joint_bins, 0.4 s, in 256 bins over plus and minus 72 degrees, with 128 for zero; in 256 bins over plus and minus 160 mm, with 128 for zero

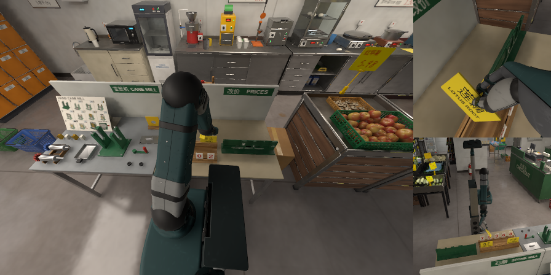R joints 102 29 126 -11 88, -14 -529 1040, 50 -57 -65, -86 -22 -46, 0, tips 15 40 124, 23 54 125, 5 53 125. Torso joints 762. Base. Head -86 50. Camera -55 96 1710, 4 -64 -77, -100 -7 0

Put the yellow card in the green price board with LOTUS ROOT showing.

128 128 128 128 128 0 128 128 128 128 128 128 128 128 128 128 34 128 129 128 128
